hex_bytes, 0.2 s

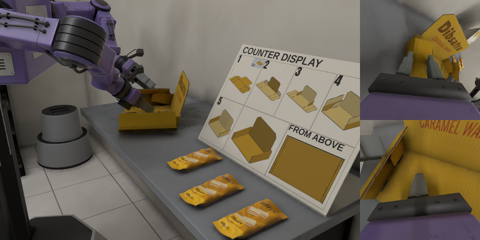R -107 365 1071, 60 66 46, 61 -1 -79, 0. L -108 309 1164, 77 55 -33, 7 -58 -81, 38. Base. Camera 386, 0 35 94, 100 0 0

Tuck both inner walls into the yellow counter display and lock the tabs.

800800800800800800FFF7DE81881E93C7FC95898D800800800
